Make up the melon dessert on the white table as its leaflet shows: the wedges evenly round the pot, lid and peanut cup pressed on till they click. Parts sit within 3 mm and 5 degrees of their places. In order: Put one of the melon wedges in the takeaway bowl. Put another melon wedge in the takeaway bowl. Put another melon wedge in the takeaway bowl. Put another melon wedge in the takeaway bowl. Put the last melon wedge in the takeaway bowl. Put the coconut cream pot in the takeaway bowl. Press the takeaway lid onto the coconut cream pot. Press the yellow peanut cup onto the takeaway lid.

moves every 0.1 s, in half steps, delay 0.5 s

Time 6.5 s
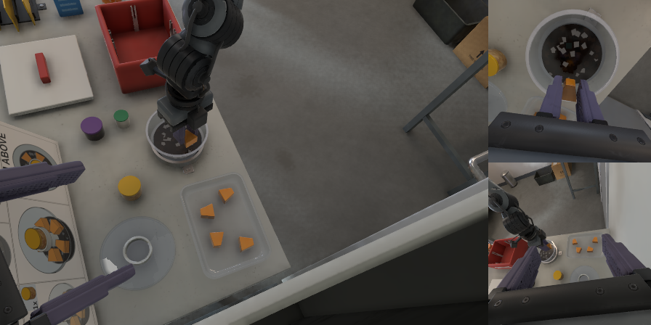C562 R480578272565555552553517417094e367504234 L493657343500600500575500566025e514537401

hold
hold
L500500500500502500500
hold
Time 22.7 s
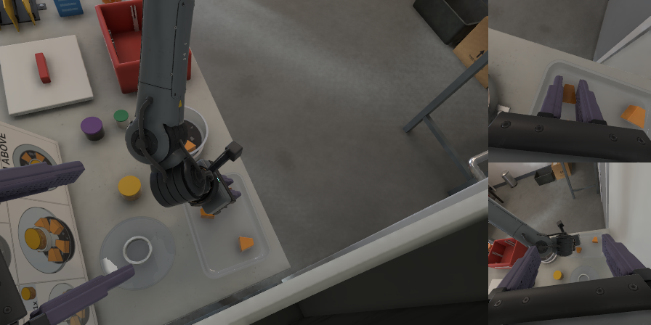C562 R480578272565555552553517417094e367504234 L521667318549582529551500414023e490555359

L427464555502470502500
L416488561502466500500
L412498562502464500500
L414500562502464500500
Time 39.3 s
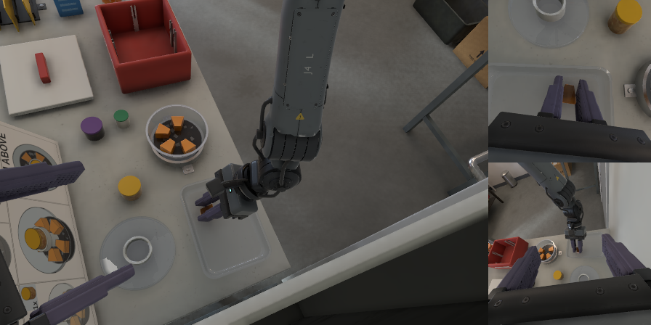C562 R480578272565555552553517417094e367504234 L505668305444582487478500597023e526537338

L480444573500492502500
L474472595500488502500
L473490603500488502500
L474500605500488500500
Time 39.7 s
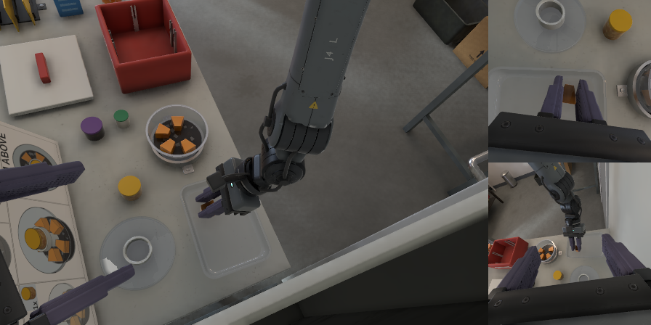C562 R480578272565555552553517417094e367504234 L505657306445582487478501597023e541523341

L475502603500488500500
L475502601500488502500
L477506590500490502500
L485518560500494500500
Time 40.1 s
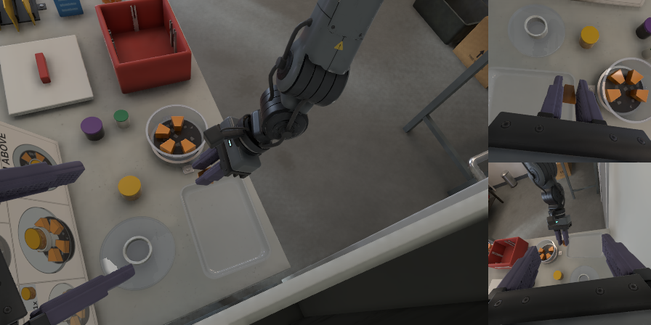C562 R480578272565555552553517417094e367504234 L501647322445582483471500596023e549516356

L493528528500496500500
L497520507
L498506502500500500500
hold
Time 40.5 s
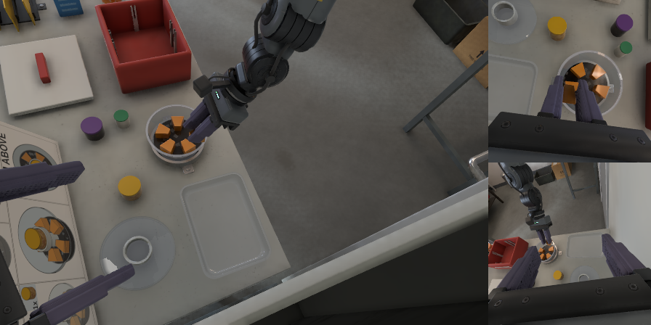C562 R480578272565555552553517417094e367504234 L495647345447582479463500593023e549516368

hold
L500516500
L500532500500498500500
L498540498
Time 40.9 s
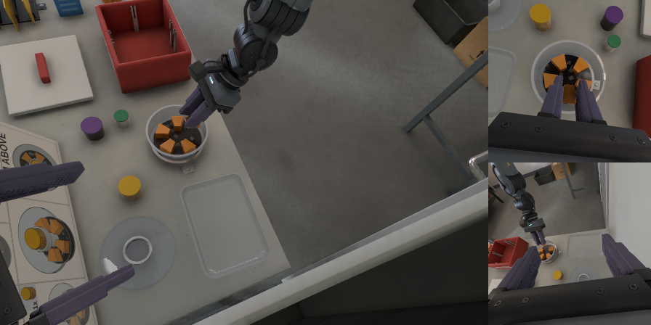C562 R480578272565555552553517417094e367504234 L494651351447582477460500592023e547519369

L500542498
L502534500
L500522502
L500510500
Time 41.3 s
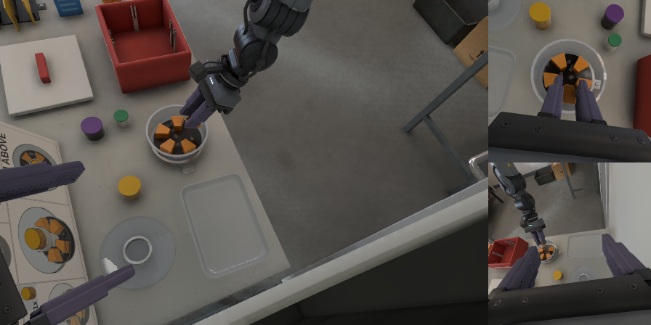C562 R480578272565555552553517417094e367504234 L494655351447582477460500592023e545522368

hold
hold
hold
L502500500500500500505
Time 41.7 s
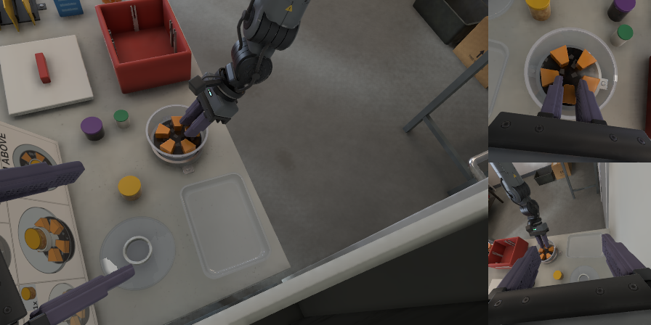C562 R480578272565555552553517417094e367504234 L494662351447582477460500591023e540528367

hold
L500500500
hold
hold
hold
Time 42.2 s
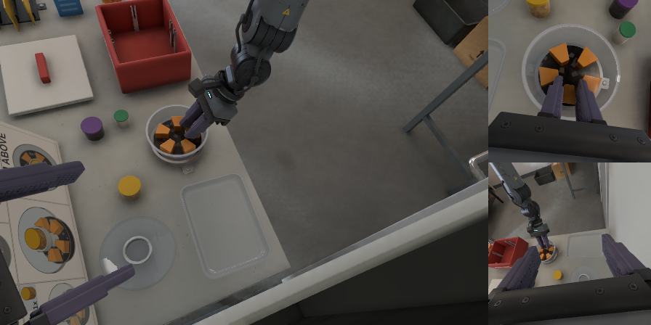C562 R480578272565555552553517417094e367504234 L494662351447582477459500591023e540529367

L500482500
L494464501
L475454507498500502500
L445452513497500507520
L418468516496500509500
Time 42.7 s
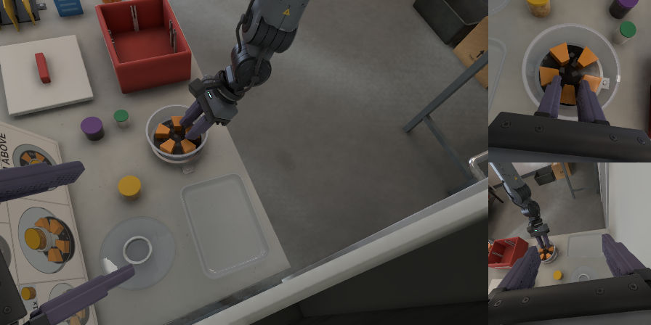C562 R480578272565555552553517417094e367504234 L494662351448582477459500591028e540529367

L403488517496502509500
L394500519496502511500
L398502518494500511500
L404508519496500511500
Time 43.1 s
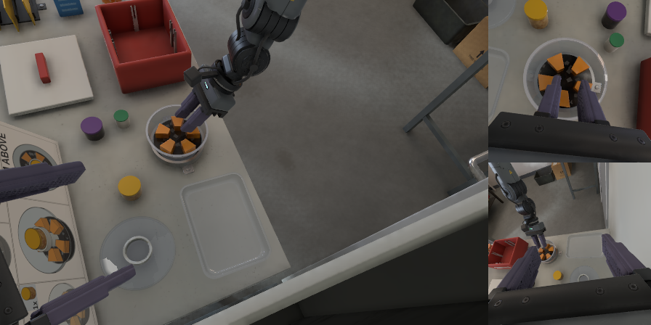C562 R480578272565555552553517417094e367504234 L488653352446581476459500591028e544523369

L416516518498500509500
L447524510497500505500
L476528505
L496520499
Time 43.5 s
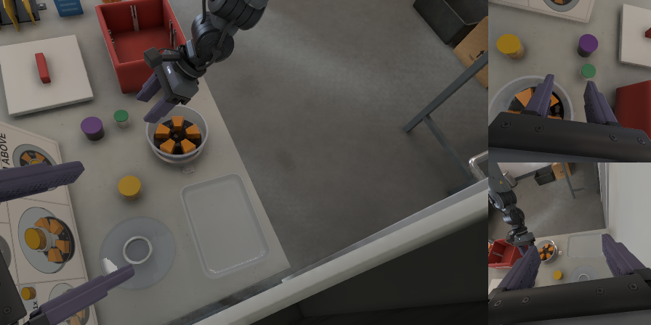C562 R480578272565555552553517417094e367504234 L466652356440575473460500592048e538530371

hold
hold
hold
L500512502
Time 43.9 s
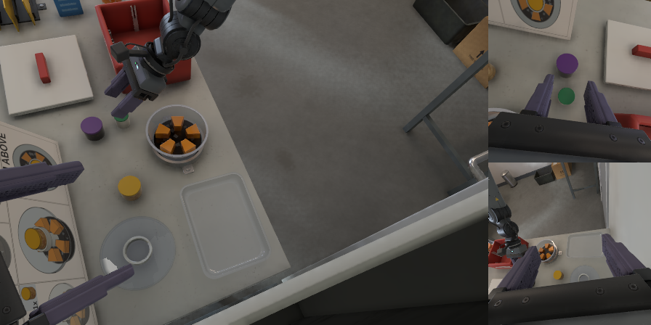C562 R480578272565555552553517417094e367504234 L453657358437572472460500592048e529538371

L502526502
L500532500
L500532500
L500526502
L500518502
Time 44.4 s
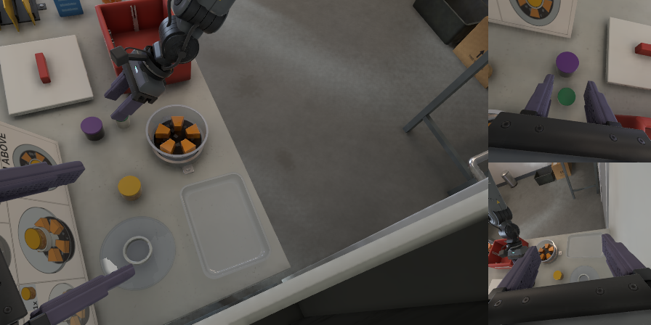C562 R480578272565555552553517417094e367504234 L453659358437572472460500592048e528539371

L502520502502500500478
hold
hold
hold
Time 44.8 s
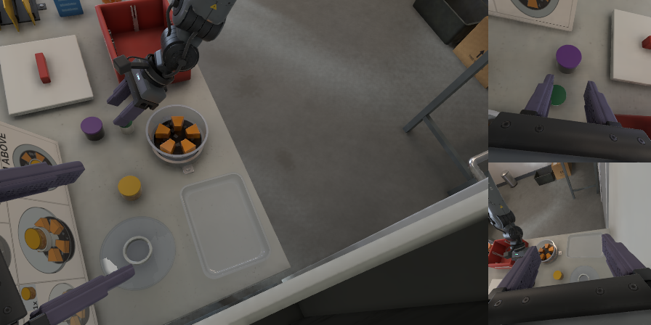C562 R480578272565555552553517417094e367504234 L453664358436571472460501592048e523542371

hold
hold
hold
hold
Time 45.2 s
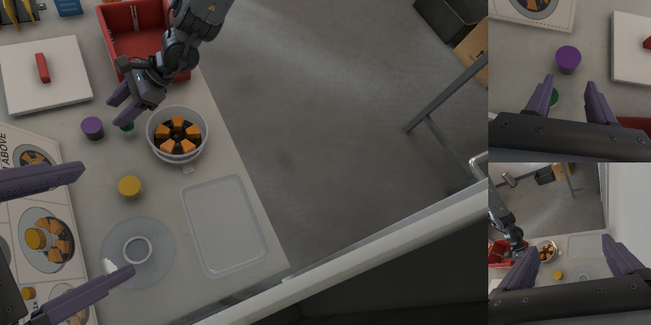C562 R480578272565555552553517417094e367504234 L452664358435570470460502592038e522543372

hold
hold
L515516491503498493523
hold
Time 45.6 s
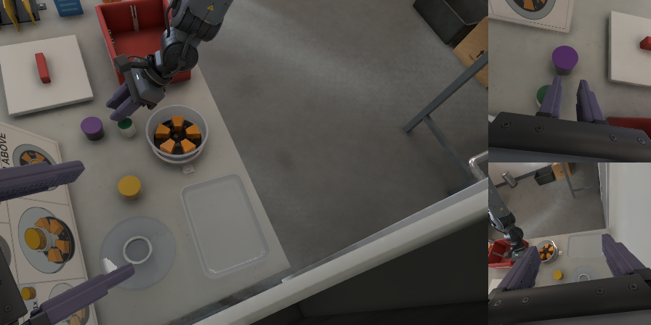C562 R480578272565555552553517417094e367504234 L451664359434570471461501592025e521543372

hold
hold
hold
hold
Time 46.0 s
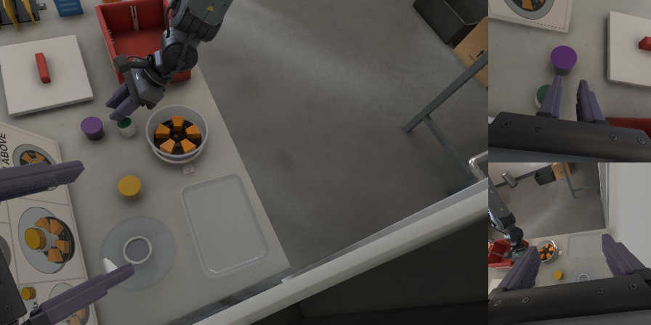C562 R480578272565555552553517417094e367504234 L451664360434570472461500592025e521543372

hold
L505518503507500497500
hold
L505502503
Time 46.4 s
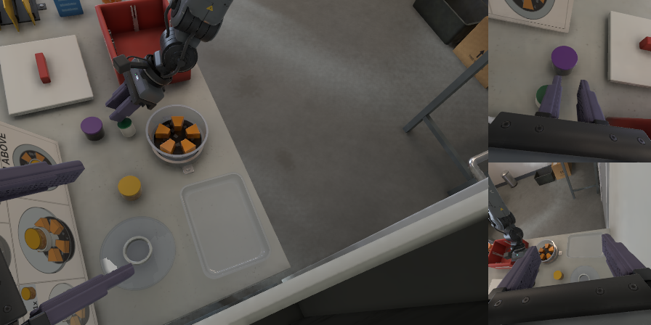C562 R480578272565555552553517417094e367504234 L451664359434570471460501592041e522543372

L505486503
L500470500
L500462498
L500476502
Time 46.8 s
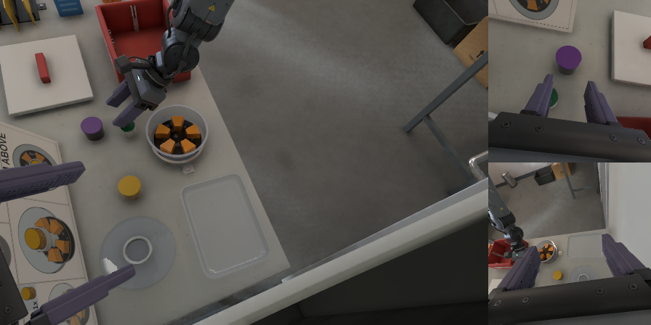C562 R480578272565555552553517417094e367504234 L453664358435570470460502592048e522543372

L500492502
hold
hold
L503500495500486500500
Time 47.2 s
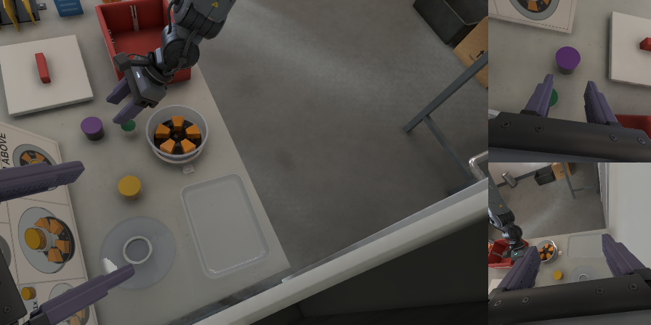C562 R480578272565555552553517417094e367504234 L453660358436572472460501592048e528539371

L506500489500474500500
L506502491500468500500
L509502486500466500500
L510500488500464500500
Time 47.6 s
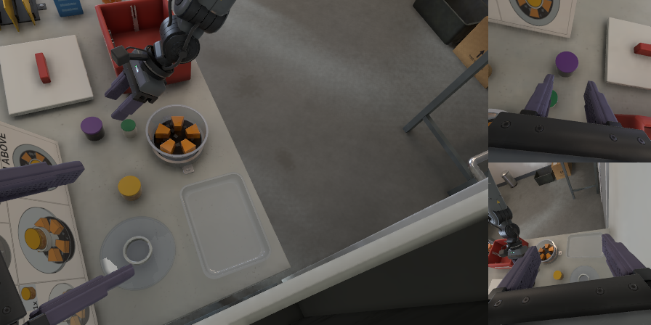C562 R480578272565555552553517417094e367504234 L453657359436572472460500592048e529538371

L510500488500464498500
L508500488498466498500
L509500486498466500500
L510500488500464500500
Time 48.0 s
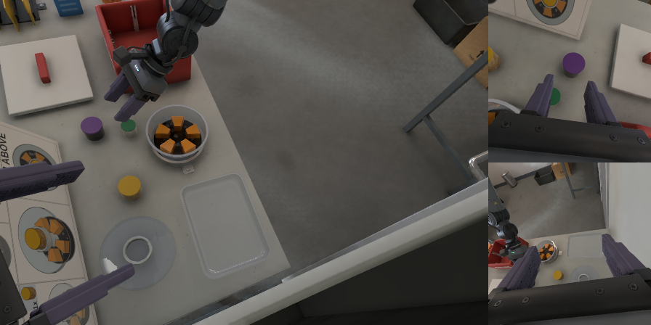C562 R480578272565555552553517417094e367504234 L454658356442572461443500582048e526539378

L510502490500466500500
L509500492500468500500
L509500492500470500500
L507500497500482498500
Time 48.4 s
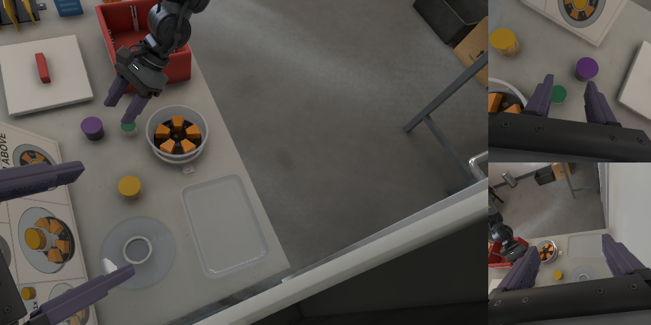C562 R480578272565555552553517417094e367504234 L457657353457572445422500562048e521540385

L502500498
hold
hold
L500512500
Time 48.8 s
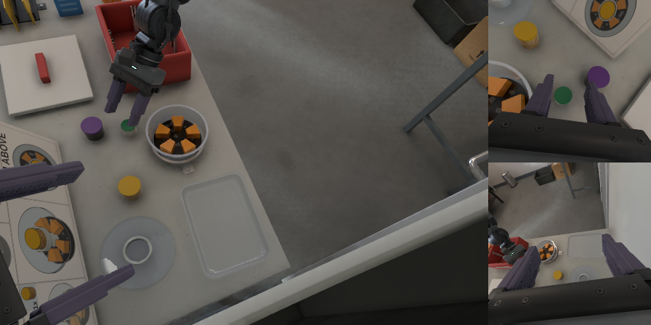C562 R480578272565555552553517417094e367504234 L459658351471572437409500541048e515542390

L502526498
L500532498
L500532500
L500526500
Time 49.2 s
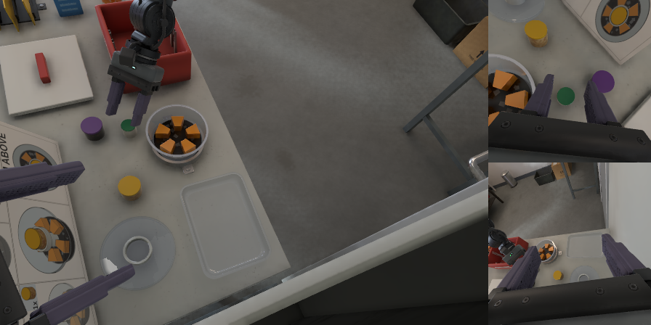C562 R480578272565555552553517417094e367504234 L459658351473572436408500539048e514542391

L502518500
L500510500
hold
L500500500
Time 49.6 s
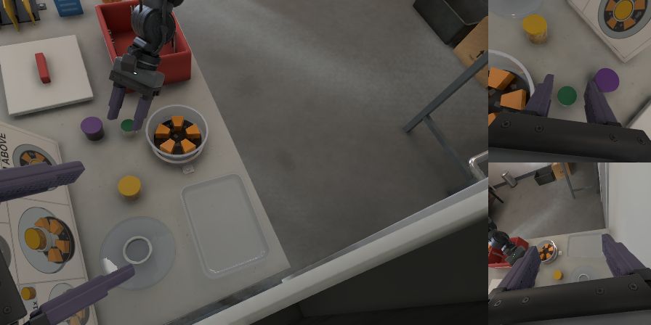C562 R480578272565555552553517417094e367504234 L459663351473572436408500539048e508545390

L502500500500500500478
hold
hold
hold
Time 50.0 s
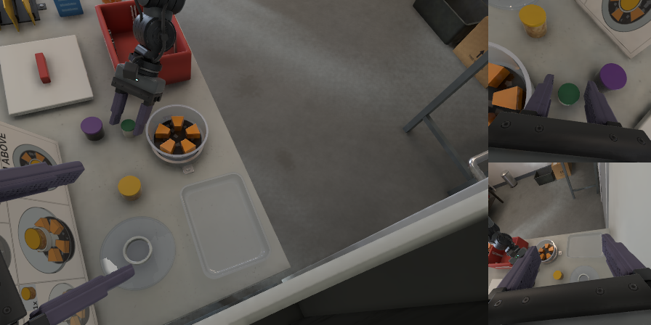C562 R480578272565555552553517417094e367504234 L459666351473572436408500539048e505547389

hold
hold
hold
hold
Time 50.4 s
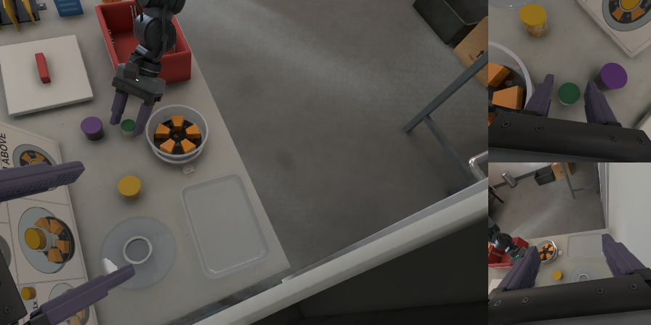C562 R480578272565555552553517417094e367504234 L460666351473572436408500539048e505547389

hold
hold
L500484500
L500466500e536484499
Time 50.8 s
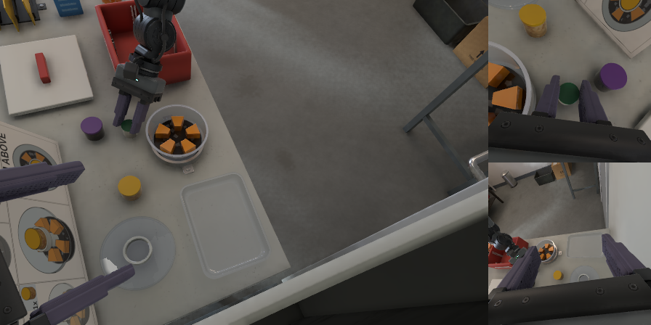C562 R480578272565555552553517417094e367504234 L460666351473572436408500539031e505547389

L502442500
L502426500500498500500
L514422499500490502500
L529430492498482502500
L543456490498474500500
L551480490498470500500
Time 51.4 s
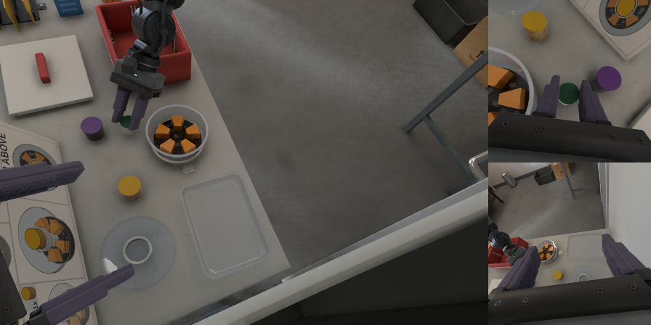C562 R480578272565555552553517417094e367504234 L460659351473572436408501539031e513543389

L555494489498468500500
L559498489500466498500
L557500491500466500500
L555500491500466500500
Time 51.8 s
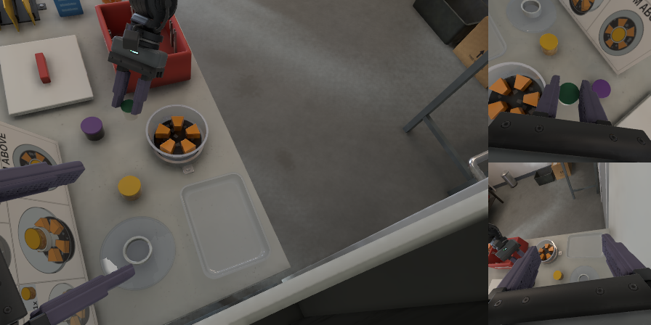C562 R480578272565555552553517417094e367504234 L466645350481572433404500527031e523535393

L555504491500466498500
L551510490500468500500
L535520493500478500500
L518524499500490500500
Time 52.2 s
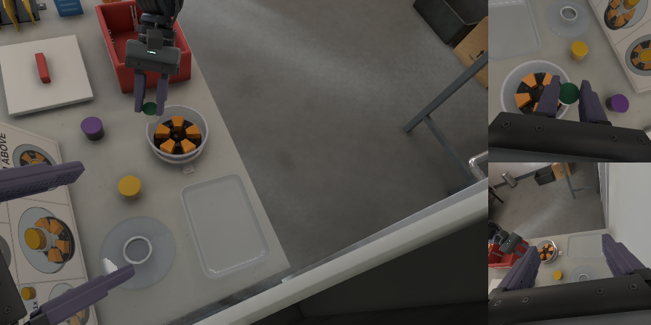C562 R480578272565555552553517417094e367504234 L478644347498572430400500502031e522534396

L504516499500496500500
L502506500
hold
hold
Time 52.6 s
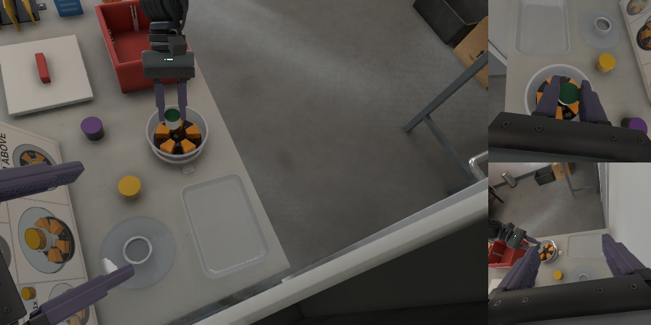C562 R480578272565555552553517417094e367504234 L489646346514572432402500480031e520535398

L500514500
L500532500
L500542500
L500542500
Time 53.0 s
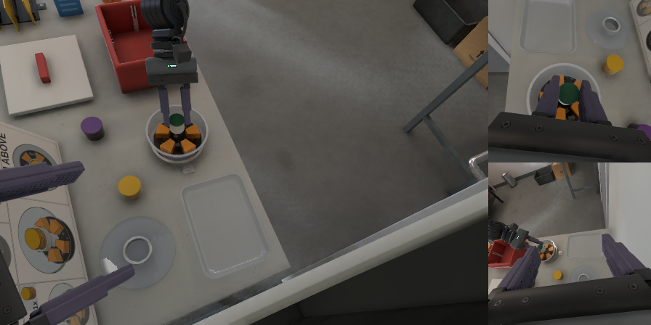C562 R480578272565555552553517417094e367504234 L489649346515572432402500479031e518536397

L500532500
L498522500
L500512502
hold
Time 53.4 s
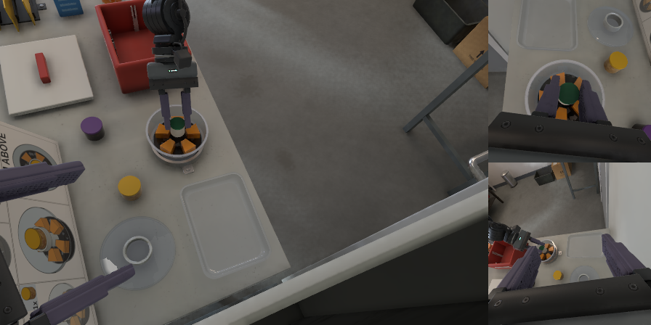C562 R480578272565555552553517417094e367504234 L489655346515572432402500479031e514539396

hold
hold
hold
L500500500500500500511
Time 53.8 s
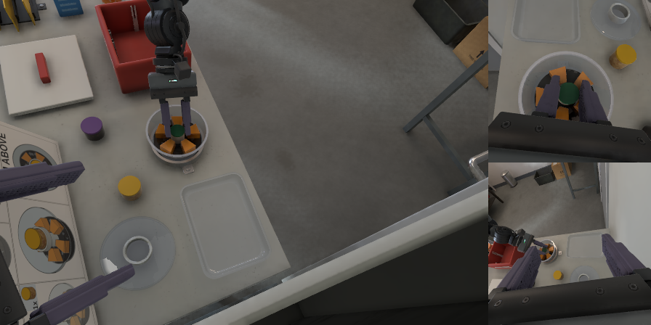C562 R480578272565555552553517417094e367504234 L489660346515572432402500479031e509542394

hold
hold
hold
hold
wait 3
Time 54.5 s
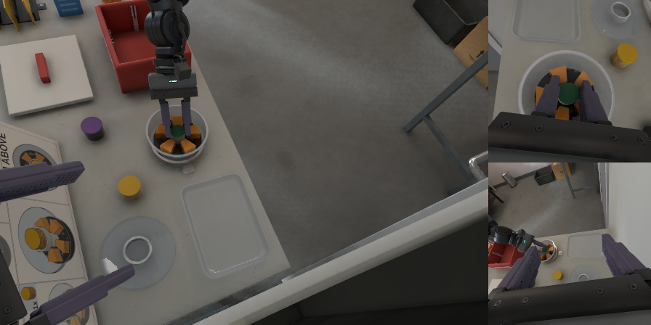C562 R480578272565555552553517417094e367504234 L489660346515572432402500479042e509542395

L500480498
L498464488
L492462461500502500500
L484468428500504500528e532496473
L480480406500504500500
L478494398500504500500
L476500397500506500500
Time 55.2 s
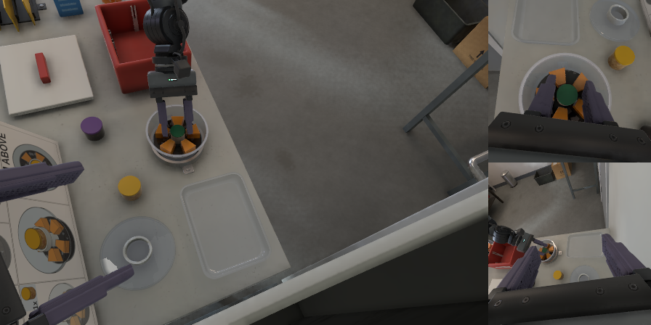C562 R480578272565555552553517417094e367504234 L489655344515572432402500479042e513540395

L477500394
L479498394500504500500
L476498397500506500500
L478500396500506500500
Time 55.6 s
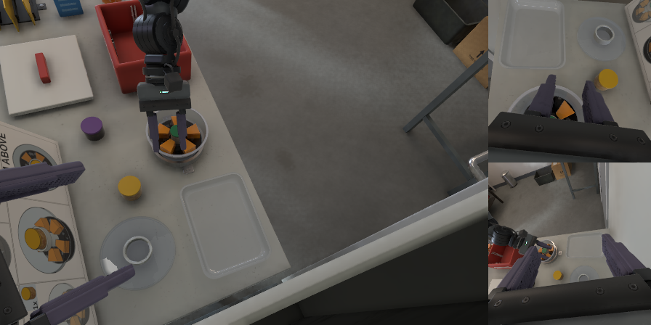C562 R480578272565555552553517417094e367504234 L485652326513572432402500481042e517541388

L478504398
L480518410500504502500
L484534428
L492540459500502500500
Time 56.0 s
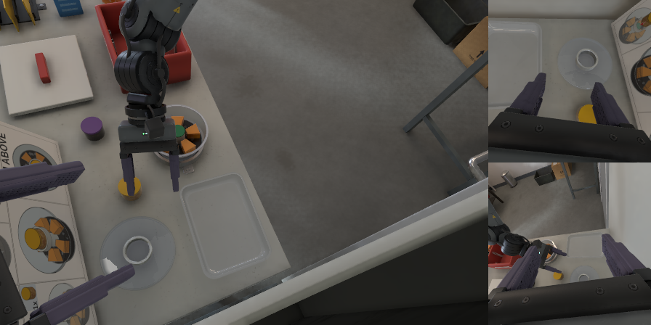C562 R480578272565555552553517417094e367504234 L480651303511572431401500485070e515545378

L495536487
L500522502
hold
hold
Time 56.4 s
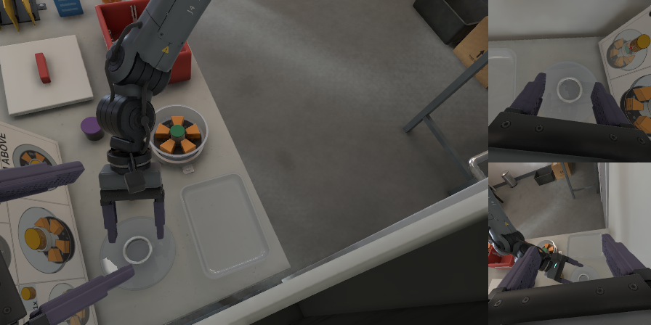C562 R480578272565555552553517417094e367504234 L476656283508572431401500488070e509550365

hold
L500514500
L500526500
L498532500
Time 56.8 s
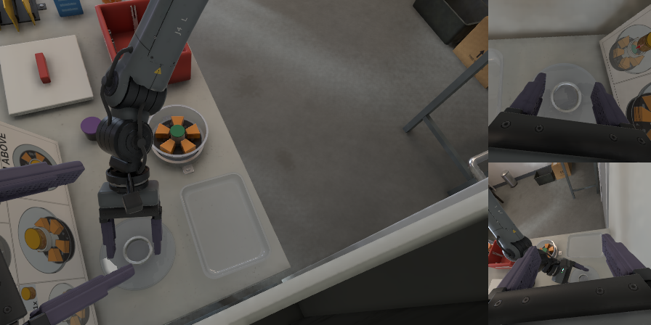C562 R480578272565555552553517417094e367504234 L475660281508572431401500488070e504552362

L500532502
L500526502
L500518500
L500510500
hold
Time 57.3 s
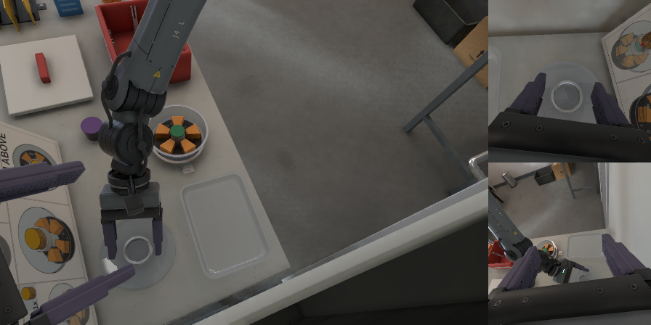C562 R480578272565555552553517417094e367504234 L475664281508572431401500489070e500553360

hold
L500500500500500500474
L500500500
hold
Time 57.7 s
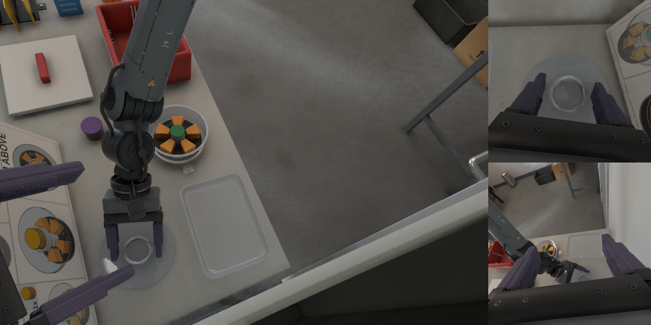C562 R480578272565555552553517417094e367504234 L475669282508572431401500489070e495554358

hold
hold
hold
hold
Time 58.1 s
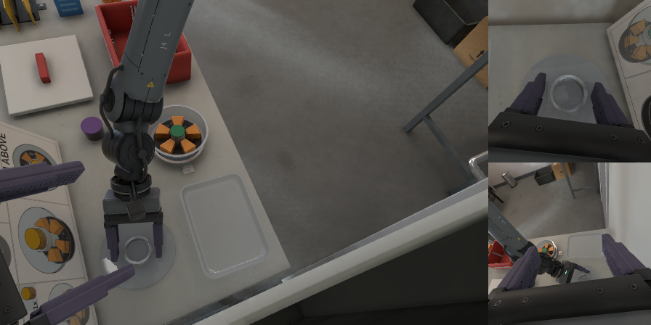C562 R480578272565555552553517417094e367504234 L475670282508572431401500488068e495554358

hold
L500482500
L500460500
L502434502
L501416506500500500500
L507416527500496500500
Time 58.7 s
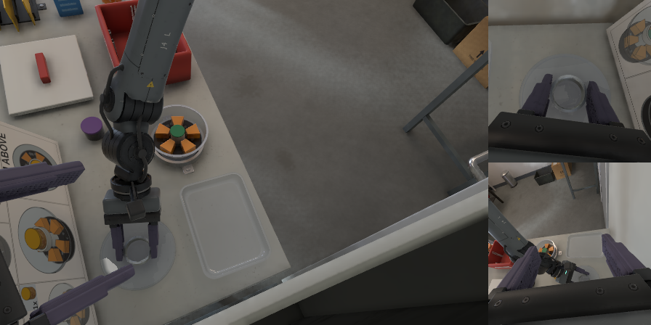C562 R480578272565555552553517417094e367504234 L475670282508572431401500488052e495554358

L513430555500490500500
L516460582500486500500
L521488596498484500500
L522500604498482500500
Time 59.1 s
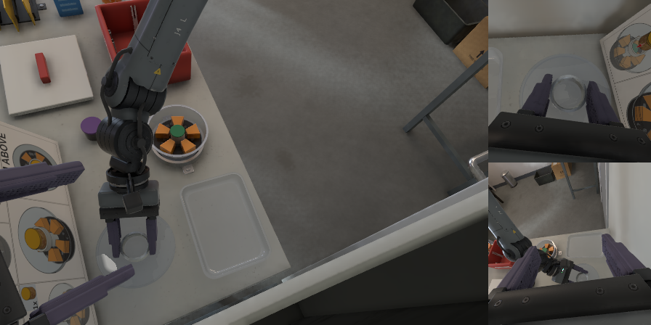C562 R480578272565555552553517417094e367504234 L476654283509572431401500488052e508550364

L525502605500482498500
L525500605500482498500
L524500603500482500500
L522502604500482500500e492488542
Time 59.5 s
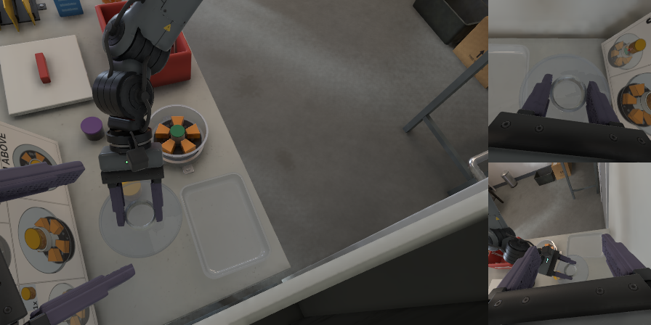C562 R480578272565555552553517417094e367504234 L480646301515572432403499477052e516545377

L524502601500482498500e489490539
L521504598500482500500
L519508588500484500500
L513518557500490498500
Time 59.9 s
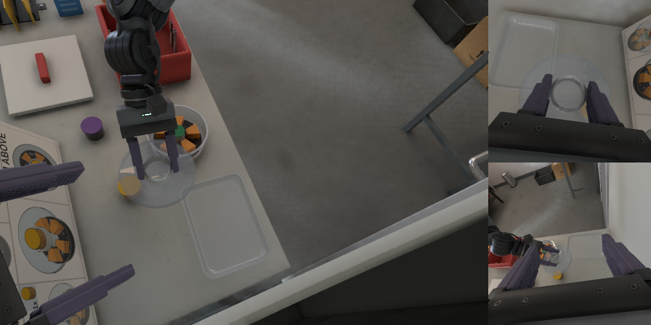C562 R480578272565555552553517417094e367504234 L484646321523572435406500466052e515542389

L507526525
L501520506500498500500
hold
hold
